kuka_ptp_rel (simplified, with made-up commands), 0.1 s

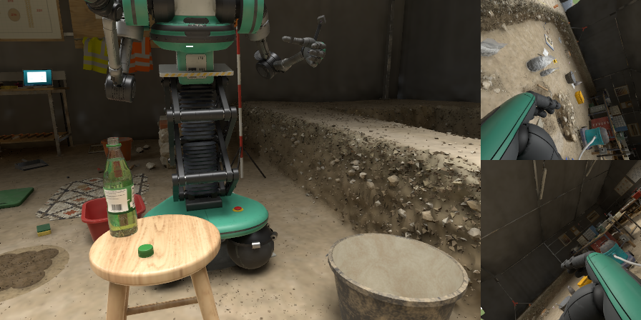R joints 13 11 6 135 -16 -35 99, 570 -279 1061, 92 39 6, 35 -88 32, 96, tips 15 -12 123, 21 106 124, 4 106 125, -13 107 122, -28 104 102. L joints -30 21 34 135 103 -38 45, 414 270 902, 45 -88 11, -86 -40 32, 96, tips 15 12 123, 21 -106 124, 4 -106 125, -13 -107 122, -28 -104 102. Torso joints 166. Camera 1375 -143 795, -95 22 -23, 23 97 -3

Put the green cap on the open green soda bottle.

R: PTP_REL {A1 0.53, A2 -2.15, A3 0.91, A4 0.76, A5 2.10, A6 0.34, A7 -3.58}
L: PTP_REL {A1 0.52, A2 -0.98, A3 0.43, A4 0.44, A5 0.13, A6 -0.71, A7 -0.42}
SET_torso({t1 -9.6})
